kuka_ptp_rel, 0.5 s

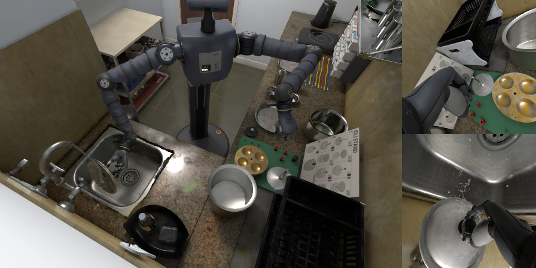R joints 36 78 -94 89 -44 -57 -8, 456 -643 72, 67 -66 35, 51 5 -86, 31, tips 15 27 124, 24 70 125, 6 74 125, -10 43 56, -22 42 51. L joints 97 50 -98 108 59 -71 70, 585 208 244, 1 0 -100, -100 -9 0, 0, tips 21 -44 80, 17 -47 124, 6 -44 75, -10 -40 66, -22 -39 60. Torso joints 771. Base. Camera 1012 -303 1028, -56 16 -81, 26 96 1

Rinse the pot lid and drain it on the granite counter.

R: PTP_REL {A1 1.05, A2 -0.51, A3 0.02, A4 0.97, A5 9.76, A6 -2.94, A7 -16.44}
R: GRIP(15.8)
